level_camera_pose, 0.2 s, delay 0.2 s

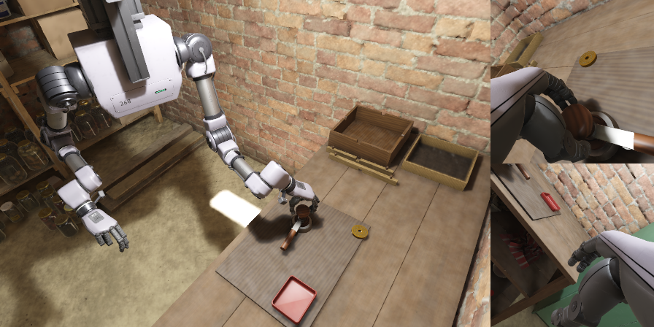R -507 842 569, 13 93 -33, 85 -28 -44, 68, tips 15 5 125, 24 89 126, 5 88 125, -11 40 66, -27 37 60. L 149 885 712, -1 100 1, -99 -1 -13, 55, tips 15 -12 124, 24 -82 126, 5 -82 125, -11 -40 66, -27 -38 59. Base. Camera 982, -5 66 75, 100 8 0
R373710392513593467585472456068t500500500i500500500m500500500r500500500l500500500 L537721428499600501401499487055t500500500i500500500m500500500r500500500l500500500 B500500500

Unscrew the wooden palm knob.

Rr500500499l500500501 L537721428500600500429500570055t500501500
